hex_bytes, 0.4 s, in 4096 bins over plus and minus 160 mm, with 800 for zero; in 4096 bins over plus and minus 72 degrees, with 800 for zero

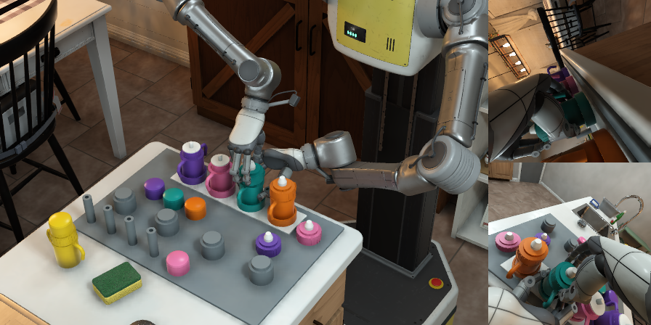R -23 1249 1508, 1 100 0, -47 0 -88, 54, tips 13 14 134, 27 84 136, 5 84 135, -11 46 61. L -19 1312 1512, -68 33 -65, 69 0 -72, 50, tips 13 -18 134, 25 -83 135, 6 -83 135, -12 -83 131. Base. Camera 1366, -2 63 78, 100 3 0

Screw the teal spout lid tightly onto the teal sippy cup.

8068057FA801803D19ACC856A896DA7DB6A079C8026C27888017F480280080C801800800800A97800800800800800800800800800800800800800800800
